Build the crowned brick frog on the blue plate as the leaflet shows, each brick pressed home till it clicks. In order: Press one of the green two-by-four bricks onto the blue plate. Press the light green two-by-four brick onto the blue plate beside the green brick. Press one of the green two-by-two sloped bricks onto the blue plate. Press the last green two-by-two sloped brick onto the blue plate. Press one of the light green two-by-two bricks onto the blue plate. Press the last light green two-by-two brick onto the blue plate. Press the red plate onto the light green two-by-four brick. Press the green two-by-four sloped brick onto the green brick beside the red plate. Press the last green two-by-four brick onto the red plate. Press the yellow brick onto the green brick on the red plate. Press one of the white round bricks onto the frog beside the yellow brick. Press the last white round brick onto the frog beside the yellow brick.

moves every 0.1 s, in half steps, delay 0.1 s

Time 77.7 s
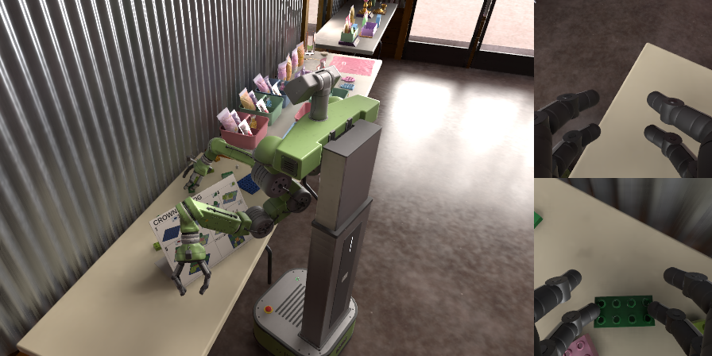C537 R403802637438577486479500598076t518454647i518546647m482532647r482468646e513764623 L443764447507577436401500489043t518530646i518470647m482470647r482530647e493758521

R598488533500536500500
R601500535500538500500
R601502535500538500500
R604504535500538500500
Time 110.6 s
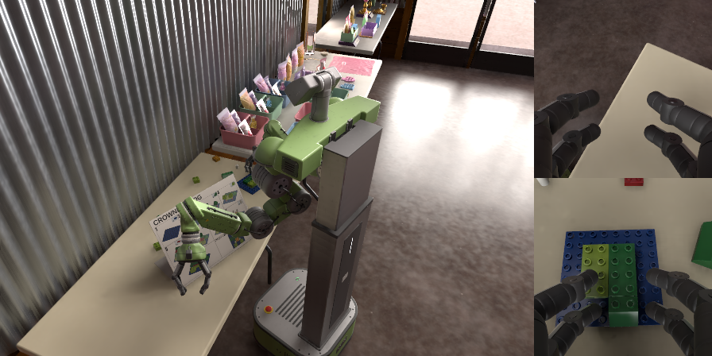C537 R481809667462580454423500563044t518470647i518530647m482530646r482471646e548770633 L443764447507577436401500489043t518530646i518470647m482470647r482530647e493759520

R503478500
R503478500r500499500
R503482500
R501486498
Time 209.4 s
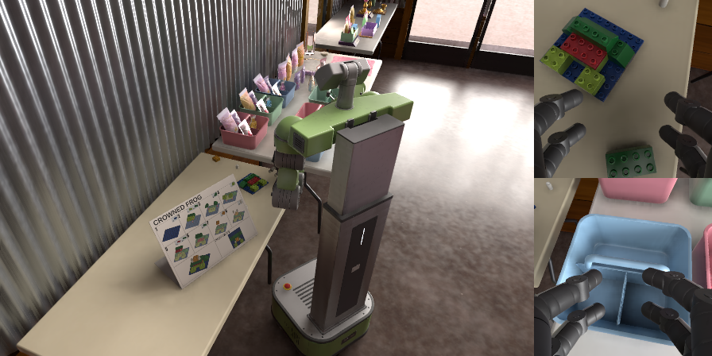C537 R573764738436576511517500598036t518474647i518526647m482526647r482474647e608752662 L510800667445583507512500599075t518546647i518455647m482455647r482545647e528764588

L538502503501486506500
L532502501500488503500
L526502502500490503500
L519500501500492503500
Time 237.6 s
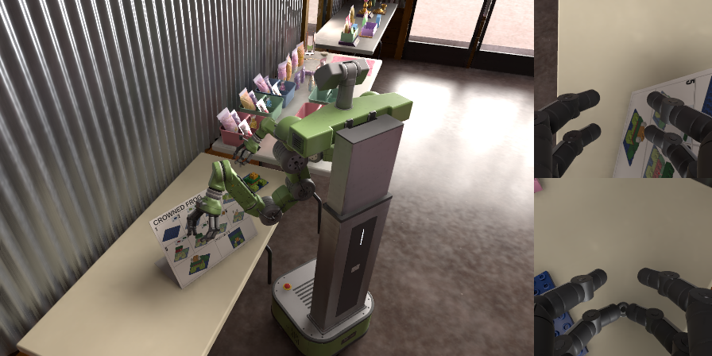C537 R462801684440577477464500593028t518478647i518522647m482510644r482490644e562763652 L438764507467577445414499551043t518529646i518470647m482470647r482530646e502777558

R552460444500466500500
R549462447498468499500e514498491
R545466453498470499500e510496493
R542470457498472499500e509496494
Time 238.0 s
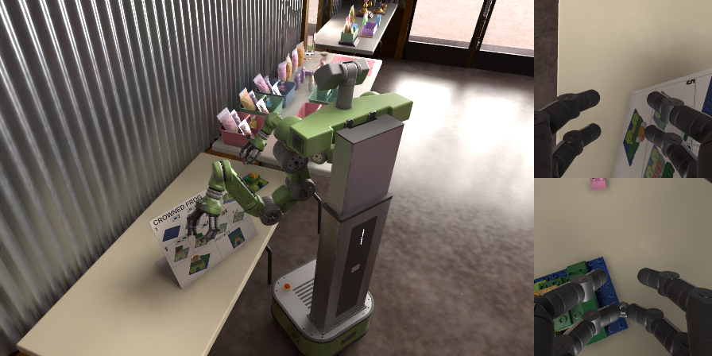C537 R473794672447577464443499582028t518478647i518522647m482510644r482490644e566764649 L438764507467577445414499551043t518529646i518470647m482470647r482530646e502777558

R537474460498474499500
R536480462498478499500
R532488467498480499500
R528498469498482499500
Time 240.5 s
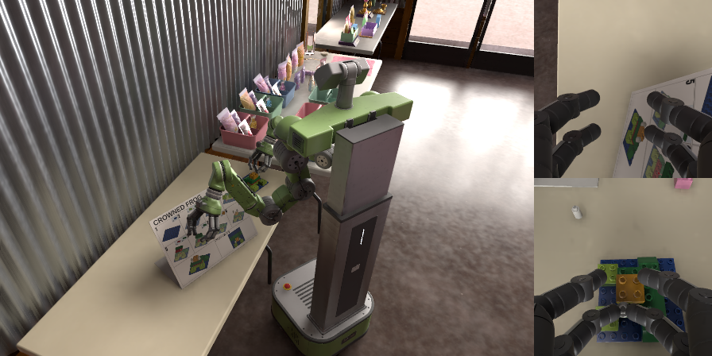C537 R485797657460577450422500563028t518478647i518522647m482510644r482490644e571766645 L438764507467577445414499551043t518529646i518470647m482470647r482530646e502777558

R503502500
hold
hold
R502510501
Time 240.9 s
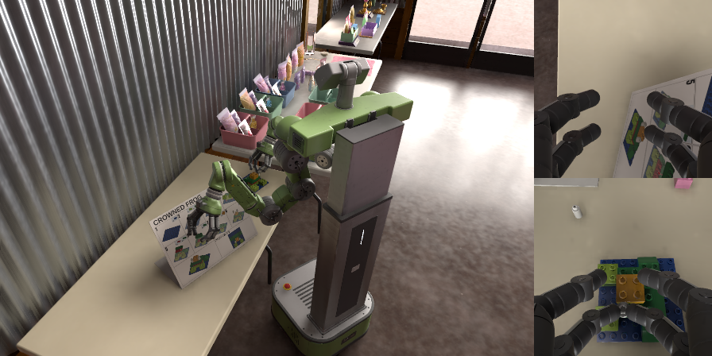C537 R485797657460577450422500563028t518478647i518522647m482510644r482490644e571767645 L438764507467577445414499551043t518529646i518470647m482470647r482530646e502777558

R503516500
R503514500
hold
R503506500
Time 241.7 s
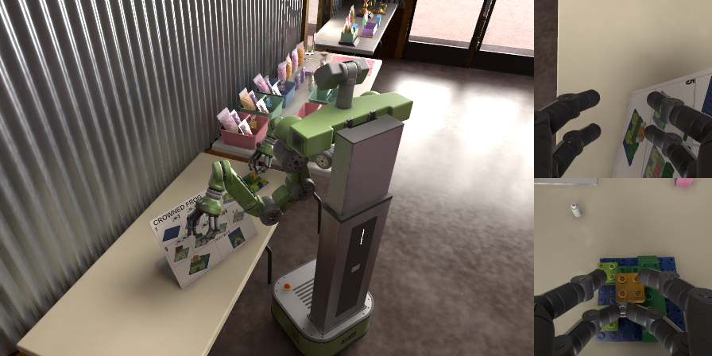C537 R485798657460577450422500563028t518478647i518522647m482510644r482490644e571767645 L438764507467577445414500551043t518529646i518470647m482470647r482530646e502777558

hold
Rm500504499r500495499
Rm500507498r500493498
hold
Rm500509500r500490501
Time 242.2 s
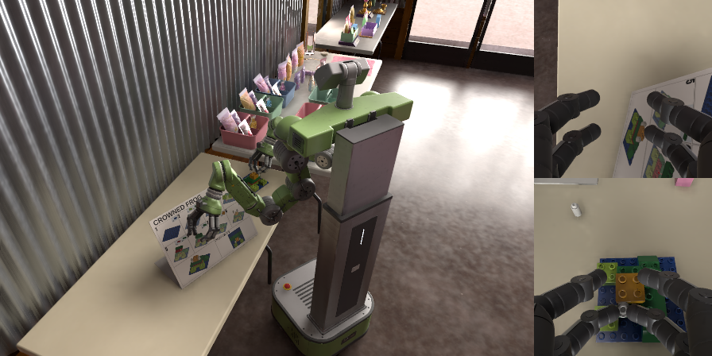C537 R486798657460577450422500563028t518478647i518522647m482512642r482487642e571767645 L438764508467577445414499551043t518529646i518470647m482470647r482530646e502777558

Rm500509503r500493503
Rm500505503r500497503
Rm500501503r500500503
Rm500499502
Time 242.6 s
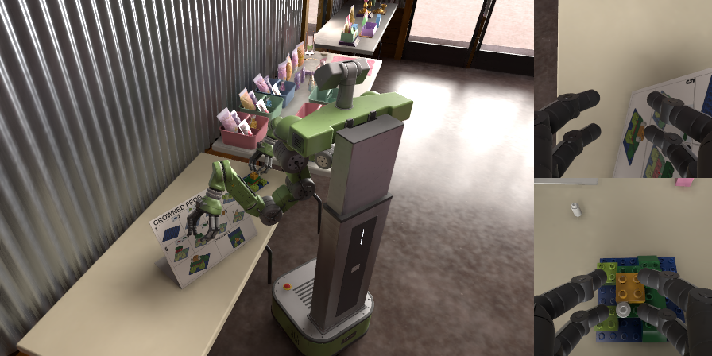C537 R486798657460577450422500563028t518478647i518522647m482522644r482478644e572767644 L438764508467577445414499551043t518529646i518470647m482470647r482530646e502777558

hold
hold
hold
R500480490m500501501r500499501
R497464480
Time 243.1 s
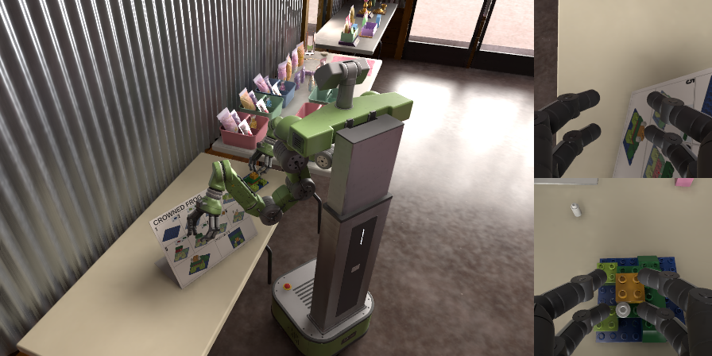C537 R485798657460577450422500563028t518478647i518522647m482521646r482479646e571767644 L438764508467577445414499551043t518529646i518470647m482470647r482530646e502777558

R491464456m500501500r500499500
R487476430
R481488414
R479500407500500500500
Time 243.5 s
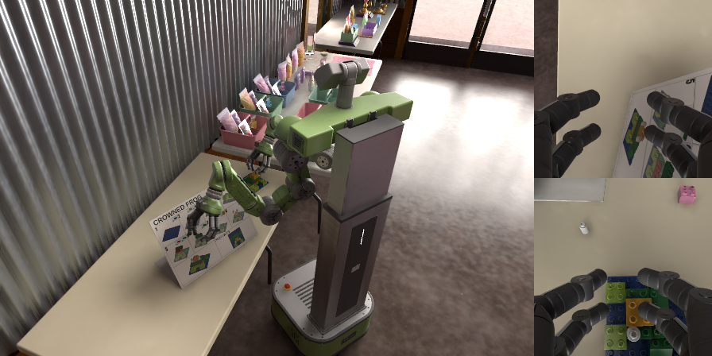C537 R483792646460577450422500563028t518478647i518522647m482522647r482478647e571766639 L438764508467577445414499551043t518529646i518470647m482470647r482530646e502777558

R481512409e503522462
R483520415500502500500
R484522424
R484518431
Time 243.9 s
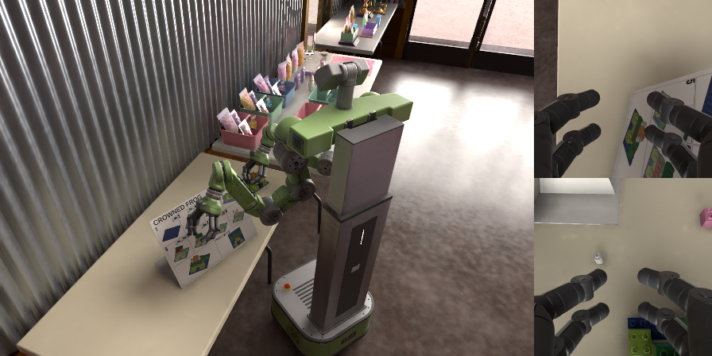C537 R479794629460578451423500563028t518478647i518522647m482522647r482478647e572769633 L438764508467577445414499550043t518529646i518470647m482470647r482530646e502777558

R488518439
R490516446
R491514451502500501500
R493510460
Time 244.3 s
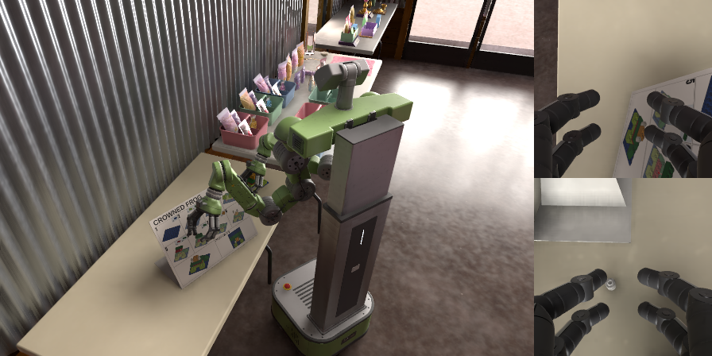C537 R475798616460578451423500564028t518478647i518522647m482522647r482478647e572771628 L438764508467577445414499551043t518529646i518470647m482470647r482530646e502777558

R495508466
R496506472
R498504479
R498502486
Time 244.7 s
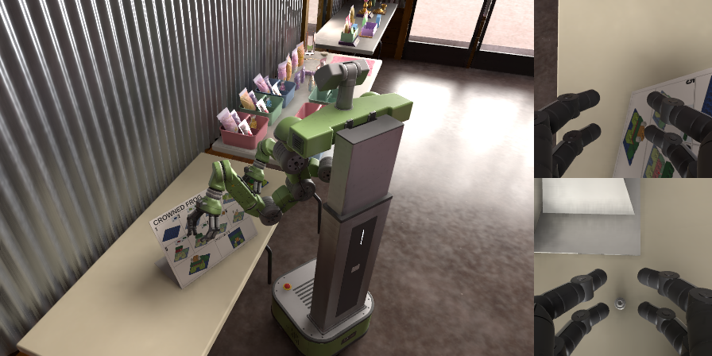C537 R473800608460578452423500564028t518478647i518522647m482522647r482478647e572772626 L438764508467577445414499551043t518529646i518470647m482470647r482530646e502777558

R500502493
hold
hold
hold
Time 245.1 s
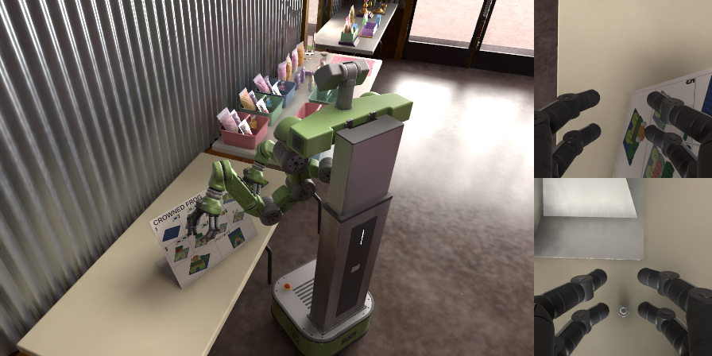C537 R473801606460578452423500563028t518478647i518522647m482522647r482478647e572773625 L438764508467577445414499551043t518529646i518470647m482470647r482530646e502777558

R503514500
R503530500
R503536500
R503534500
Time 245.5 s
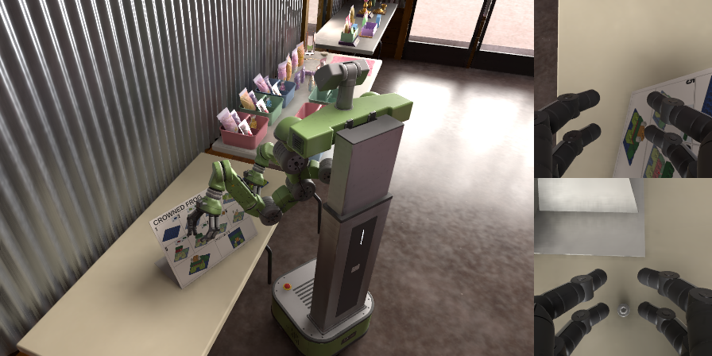C537 R473806606460578452423500563028t518478647i518522647m482522647r482478647e572774625 L438764508467577445414499551043t518529646i518470647m482470647r482530646e502777558

R503526500
R503518500
hold
hold
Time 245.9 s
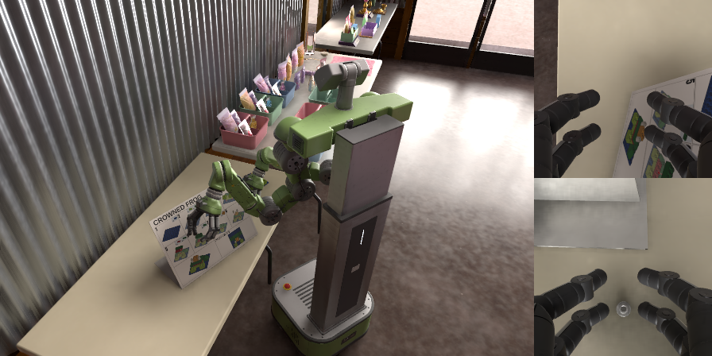C537 R473811606460578452423500563028t518478647i518522647m482522647r482478647e573775625 L438764508467577445414499551043t518529646i518470647m482470647r482530646e502777558

hold
Rm500489499r500511499
Rm500484495r500516495
Rm500484494r500516494
Rm500485493r500515493
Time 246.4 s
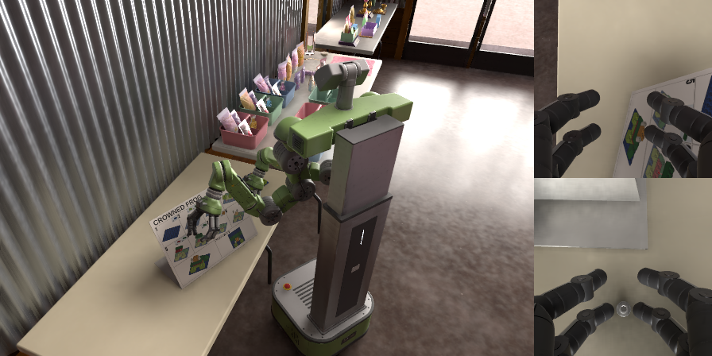C537 R473811606460578452423500564028t518478647i518522647m482514645r482486645e573776625 L438764508467577445414499551043t518529646i518470647m482470647r482530646e502777558

Rm500485493r500515493
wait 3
Rm500485492r500515492
hold
hold
R503484512
R506468529
R508456550
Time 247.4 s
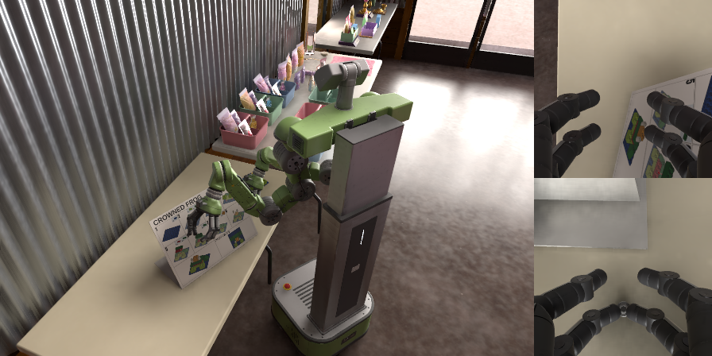C537 R473809607460578452423500564028t518478647i518522647m482510644r482490644e573775625 L438764508467577445414499551043t518529646i518470647m482470647r482530646e502777558

R510456564
R510456574
R510460577501500498500
R510464574
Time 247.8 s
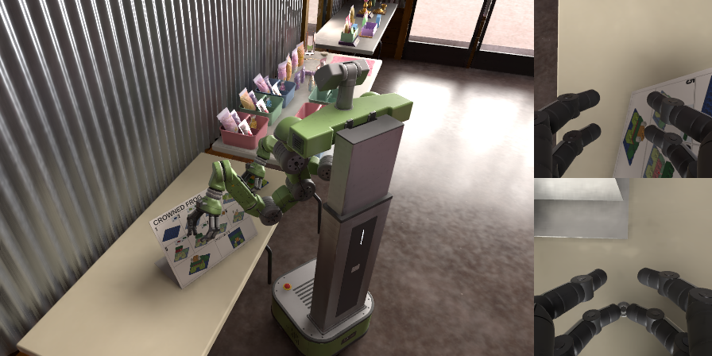C537 R474800620460578452423499564028t518478647i518522647m482510644r482490644e572771630 L438764508467577445414499551043t518529646i518470647m482470647r482530646e502777558

R510468567
R509470562
R510474554
R507480548
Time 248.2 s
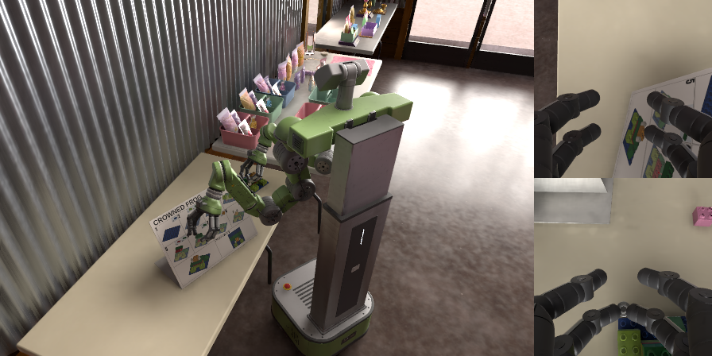C537 R476793635460578452423500564028t518478647i518522647m482510644r482490644e569767636 L438764508467577445414499551043t518529646i518470647m482470647r482530646e502777558

R506484542
R507492535
R507496528
R506500519
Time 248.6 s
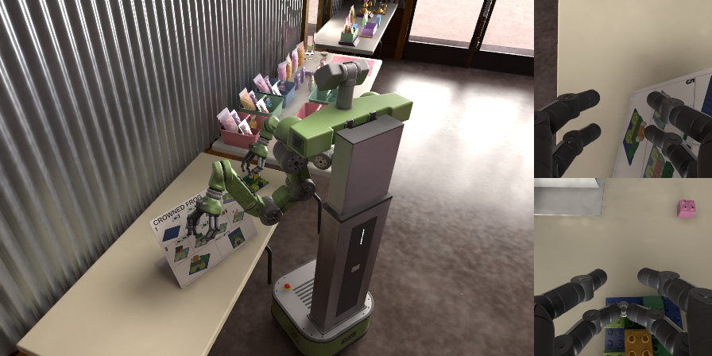C537 R477790644460578452423500564028t518478647i518522647m482510644r482490644e568764640 L438764508467577445414499551043t518529646i518470647m482470647r482530646e502777558

R502500514
R502502507
hold
hold
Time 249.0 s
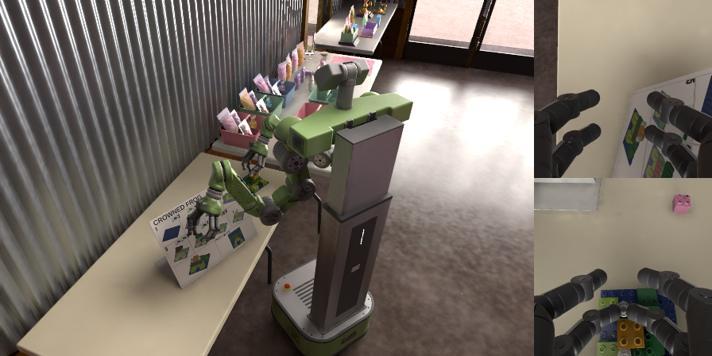C537 R478791648460578452423500564028t518478647i518522647m482510644r482490644e567763642 L438764508467577445414499551043t518529646i518470647m482470647r482530646e502777558

hold
R504512498
R504524498
R504526501
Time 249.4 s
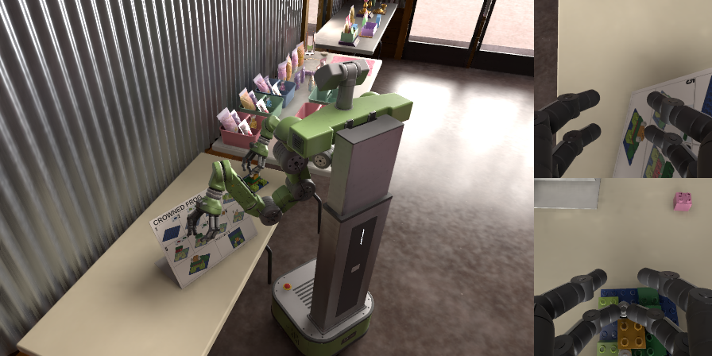C537 R478793648460578452423500564028t518478647i518522647m482510644r482490644e568765641 L438764508467577445414499551043t518529646i518470647m482470647r482530646e502777558

R503518502
R503512502500500500500
R503510500
hold
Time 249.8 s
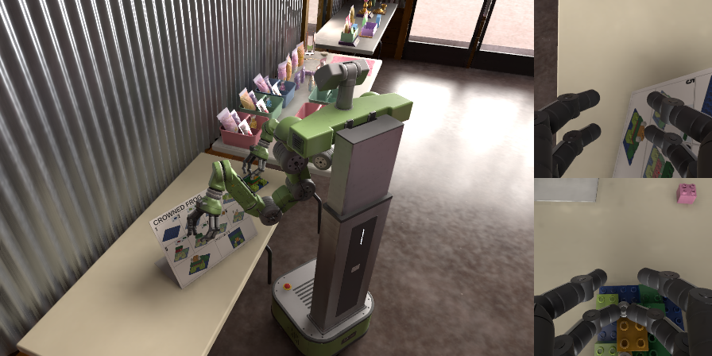C537 R478797648460578452423500564028t518478647i518522647m482510644r482490644e568766641 L438764508467577445414499551043t518529646i518470647m482470647r482530646e502777558

hold
R503500500
hold
hold
R503498500
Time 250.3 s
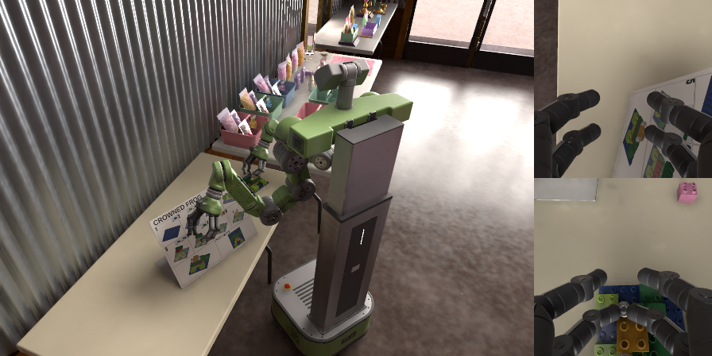C537 R478797648460578452423500564028t518478647i518522647m482510643r482490644e568766641 L438764508467577445414499551043t518529646i518470647m482470647r482530646e502777558

R503496500
R503494500
hold
R502500501
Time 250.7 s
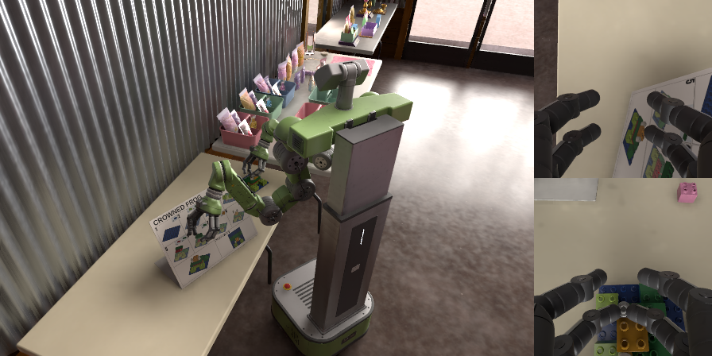C537 R478797648460578452423500564028t518478647i518522647m482510643r482490644e568766641 L438764508467577445414499551043t518529646i518470647m482470647r482530646e502777558

R502502501
R503502500
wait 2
R503498500
R504496501
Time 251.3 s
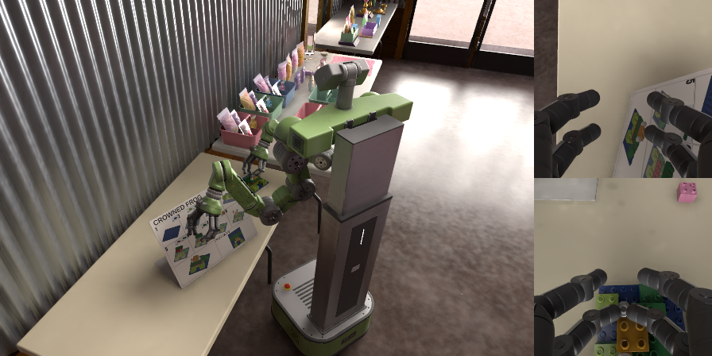C537 R478797648460578452423500564028t518478647i518522647m482510643r482490644e568766641 L438764508467577445414499551043t518529646i518470647m482470647r482530646e502777558

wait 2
R502498501
R502500501
R503502500
hold
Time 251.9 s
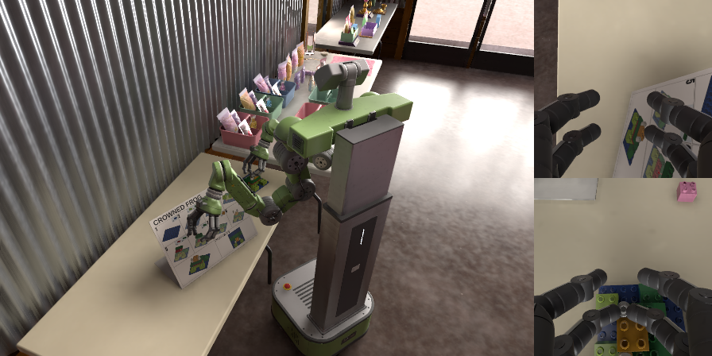C537 R478797648460578452423500564028t518478647i518522647m482510643r482490644e568766641 L438764508467577445414499551043t518529646i518470647m482470647r482530646e502777558

hold
R503510500
R503516500
R503514500
hold
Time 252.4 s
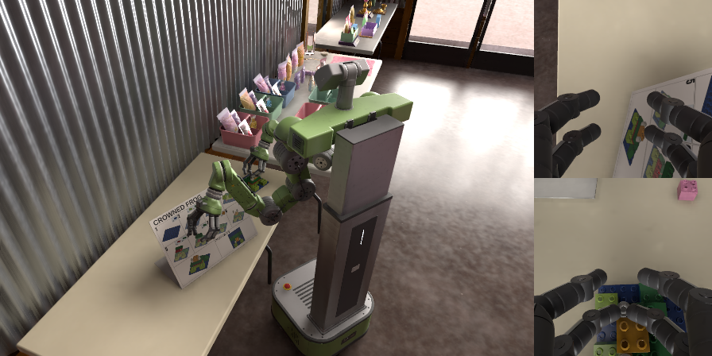C537 R478798648460578452423500564028t518478647i518522647m482510643r482490643e569766641 L439764508467577445414499551043t518529646i518470647m482470647r482530646e502777558

R503504500
R503498500
hold
hold
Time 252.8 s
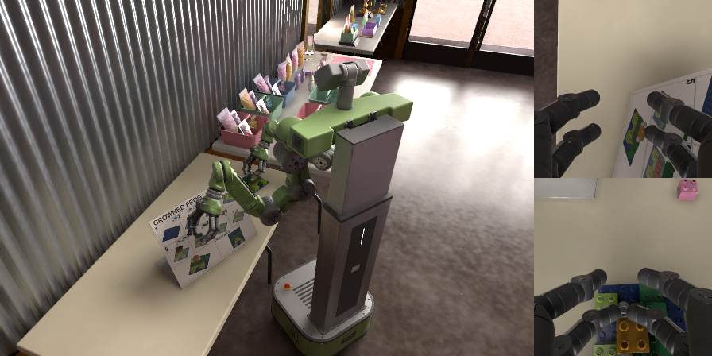C537 R478798648460578452423500564028t518478647i518522647m482510643r482490643e568766641 L438764508467577445414499551043t518529646i518470647m482470647r482530646e502777558

hold
Rm500504499r500496499
Rm500507498r500493498
hold
